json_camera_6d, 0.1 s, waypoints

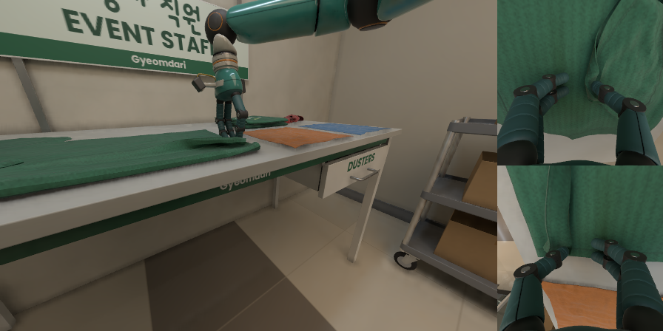R -38 -79 422, 10 98 19, -54 -11 83, 33, tips 0 -26 146, 12 24 147, -12 24 147. L -512 -19 251, 4 96 28, 56 21 -80, 33, tips 0 25 146, 12 -24 147, -12 -24 147. Base. Head -34 20. Camera 900, 0 -94 -34
{"right": {"position": [-0.038, -0.079, 0.422], "rotation": [-0.832, 0.193, -0.520, -0.544, -0.108, 0.832], "gripper": 0.033, "thumb": [0.000, -0.026, 0.146], "index": [0.012, 0.024, 0.147], "middle": [-0.012, 0.024, 0.147]}, "left": {"position": [-0.512, -0.019, 0.251], "rotation": [0.828, -0.191, 0.528, 0.559, 0.207, -0.803], "gripper": 0.033, "thumb": [0.000, 0.025, 0.146], "index": [0.012, -0.024, 0.147], "middle": [-0.012, -0.024, 0.147]}, "base": [0.000, 0.000, 0.000], "head": [-0.598, 0.350]}

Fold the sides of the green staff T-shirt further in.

{"right": {"position": [-0.050, -0.086, 0.441], "rotation": [-0.833, 0.193, -0.519, -0.551, -0.199, 0.811], "gripper": 0.040, "thumb": [0.000, -0.029, 0.146], "index": [0.012, 0.028, 0.147], "middle": [-0.012, 0.028, 0.147]}, "left": {"position": [-0.521, -0.025, 0.263], "rotation": [0.827, -0.192, 0.528, 0.562, 0.265, -0.784], "gripper": 0.040, "thumb": [0.000, 0.030, 0.146], "index": [0.012, -0.028, 0.147], "middle": [-0.012, -0.028, 0.147]}, "base": [0.000, 0.000, 0.000], "head": [-0.583, 0.357]}
